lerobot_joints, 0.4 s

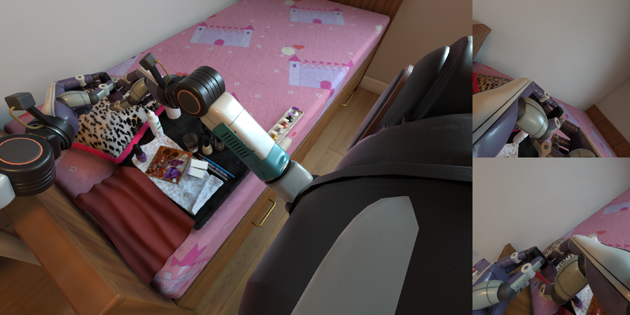R joints 10 18 6 124 26 -56 74, 572 -217 291, 60 70 -39, 75 -66 -4, 41, tips 15 19 122, 24 76 123, 6 75 123, -8 32 78, -18 33 70. L joints 87 18 -105 93 147 27 22, 580 -209 329, -1 -99 -14, -100 1 1, 14, tips 16 -32 122, 25 -60 122, 5 -61 122, -8 -29 64, -17 -31 56. Torso joints 298. Camera 117 -58 615, 36 -47 -81, -79 -61 0
{"right_j1.pos": 9.8, "right_j2.pos": 18.5, "right_j3.pos": 5.9, "right_j4.pos": 123.9, "right_j5.pos": 26.5, "right_j6.pos": -55.7, "right_j7.pos": 74.4, "right_grip.pos": 44, "right_thumb_x.pos": 14.8, "right_thumb_y.pos": 19.4, "right_thumb_z.pos": 121.7, "right_index_x.pos": 23.8, "right_index_y.pos": 75.8, "right_index_z.pos": 123.1, "right_middle_x.pos": 6.1, "right_middle_y.pos": 75.4, "right_middle_z.pos": 122.7, "right_ring_x.pos": -8.5, "right_ring_y.pos": 31.6, "right_ring_z.pos": 78.5, "right_little_x.pos": -17.8, "right_little_y.pos": 32.7, "right_little_z.pos": 70.1, "left_j1.pos": 86.7, "left_j2.pos": 17.6, "left_j3.pos": -105.4, "left_j4.pos": 92.9, "left_j5.pos": 147.0, "left_j6.pos": 27.1, "left_j7.pos": 22.4, "left_grip.pos": 15, "left_thumb_x.pos": 16.2, "left_thumb_y.pos": -32.3, "left_thumb_z.pos": 121.9, "left_index_x.pos": 24.8, "left_index_y.pos": -60.5, "left_index_z.pos": 122.5, "left_middle_x.pos": 4.7, "left_middle_y.pos": -61.0, "left_middle_z.pos": 121.7, "left_ring_x.pos": -7.8, "left_ring_y.pos": -29.0, "left_ring_z.pos": 63.9, "left_little_x.pos": -16.8, "left_little_y.pos": -31.4, "left_little_z.pos": 56.1, "t1.pos": 298.3}

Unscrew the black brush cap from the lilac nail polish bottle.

{"right_j1.pos": 17.5, "right_j2.pos": 25.9, "right_j3.pos": 2.0, "right_j4.pos": 123.1, "right_j5.pos": 29.7, "right_j6.pos": -70.6, "right_j7.pos": 72.9, "right_grip.pos": 45, "right_thumb_x.pos": 15.2, "right_thumb_y.pos": 19.0, "right_thumb_z.pos": 121.9, "right_index_x.pos": 23.8, "right_index_y.pos": 75.6, "right_index_z.pos": 123.1, "right_middle_x.pos": 6.1, "right_middle_y.pos": 75.7, "right_middle_z.pos": 122.8, "right_ring_x.pos": -8.4, "right_ring_y.pos": 31.1, "right_ring_z.pos": 77.4, "right_little_x.pos": -17.7, "right_little_y.pos": 32.9, "right_little_z.pos": 70.8, "left_j1.pos": 86.7, "left_j2.pos": 17.6, "left_j3.pos": -105.4, "left_j4.pos": 92.8, "left_j5.pos": 146.9, "left_j6.pos": 27.0, "left_j7.pos": 22.4, "left_grip.pos": 0, "left_thumb_x.pos": 23.3, "left_thumb_y.pos": -77.3, "left_thumb_z.pos": 92.8, "left_index_x.pos": 18.7, "left_index_y.pos": -33.9, "left_index_z.pos": 111.6, "left_middle_x.pos": 4.9, "left_middle_y.pos": -39.7, "left_middle_z.pos": 109.4, "left_ring_x.pos": -8.0, "left_ring_y.pos": -29.3, "left_ring_z.pos": 62.3, "left_little_x.pos": -16.2, "left_little_y.pos": -31.4, "left_little_z.pos": 56.9, "t1.pos": 298.3}
